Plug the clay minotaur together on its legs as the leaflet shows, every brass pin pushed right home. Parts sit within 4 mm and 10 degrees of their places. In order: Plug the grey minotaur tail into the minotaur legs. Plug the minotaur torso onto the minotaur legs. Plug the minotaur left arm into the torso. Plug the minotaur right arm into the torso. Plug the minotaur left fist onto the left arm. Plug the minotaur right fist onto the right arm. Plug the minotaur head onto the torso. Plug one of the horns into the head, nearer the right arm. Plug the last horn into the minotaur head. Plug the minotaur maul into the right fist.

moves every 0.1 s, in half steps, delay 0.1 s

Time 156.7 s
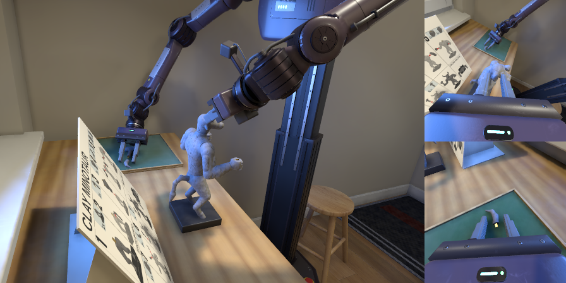C521 R431610482499565424400499500037e470498553 L503541407456557570572477565024e598454385

hold
L503498501
hold
hold
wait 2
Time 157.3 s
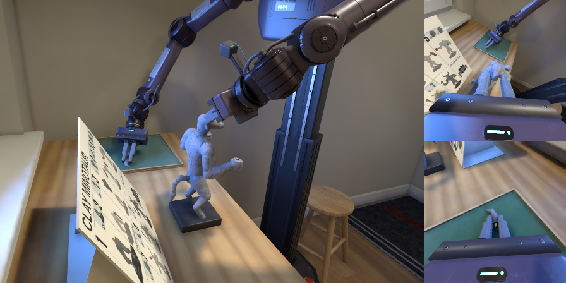C521 R431611482499565424400499500013e470498553 L503541407456557570572477565024e598454385

L503498498
L510490490
L516480480
L511476471501498497500
R503494501 L500476468503494494500
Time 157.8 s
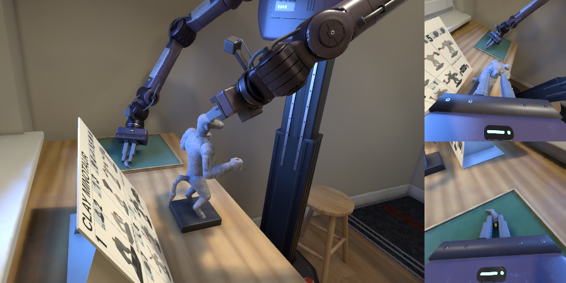C521 R431611482499565424400499500013e470498553 L505539404456557570572477565024e599453385

R503484501 L484484475508486489500
R501470502 L472494486511478483504
R501458502 L467500493512474480500
R503454501 L467500493511474478506
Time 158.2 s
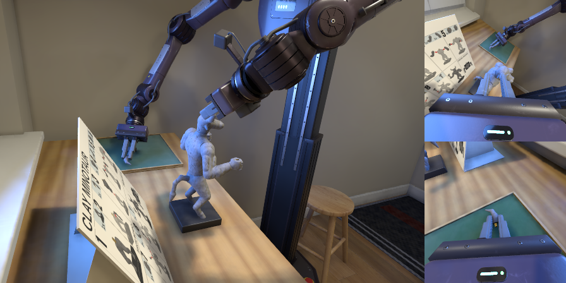C521 R431606482499565424400499500013e469495555 L500536398453557567560465572024e598453385

R504462500 L470502496513474479500
R504474500 L469502497513472479500
L469504497512472480500
L468502500513474482500
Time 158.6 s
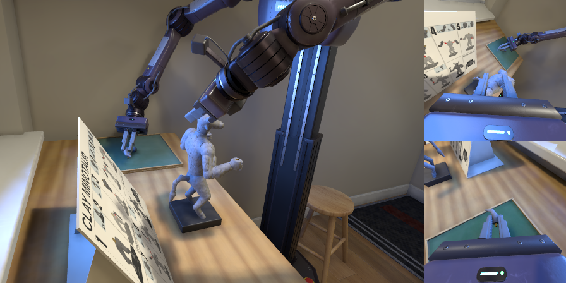C521 R431600482499565424400499500013e467488560 L493536397450559564540451577030e594456386

R503498501 L473502501512476484500
L480502504509482488500
R503496501 L489500504507488492500
L496500505504492495500
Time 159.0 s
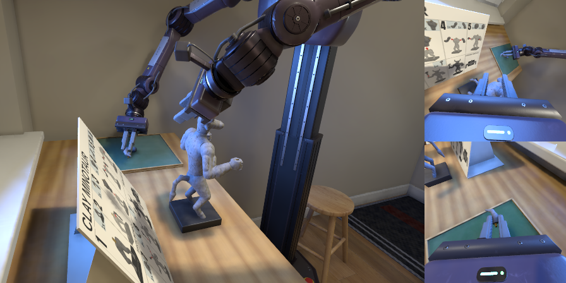C521 R431599482499565424400499500013e467488560 L486537398447560560518439577030e591459387

L499498503501496497500
L503498501500498500500
hold
hold
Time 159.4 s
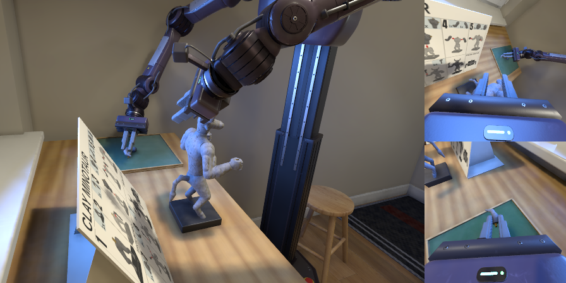C521 R431599482499565424400499500013e467488560 L485537398446560559515438577030e590460387

hold
hold
R508486489498504497500 L497500506503496496500
R514472472495510491500 L490500515505490493500
R520456454493516488500e493482504 L482502521508482489500
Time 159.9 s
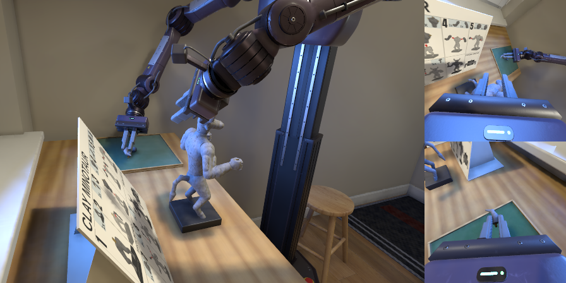C521 R432597480499564423400502503013e467488560 L484538399445560558512437576030e590460387

R527442442491522484500 L474502528510476485500
R529432433489524481500 L470504533514474483500
R531432432486524478500 L470504533515472485500
R532430430486524478500 L469504531515470485500
